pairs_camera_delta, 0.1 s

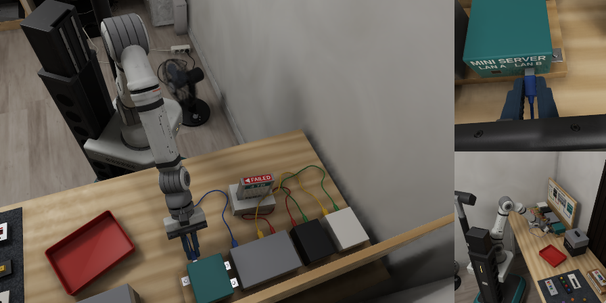R -98 290 865, 20 95 22, -93 25 -26, 14. Base. Camera 940, 9 -54 -84

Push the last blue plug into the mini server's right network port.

position x=+1 y=+4 z=-1 rotation rx=+0.1 ry=-0.1 rz=+0.0 grip=-14
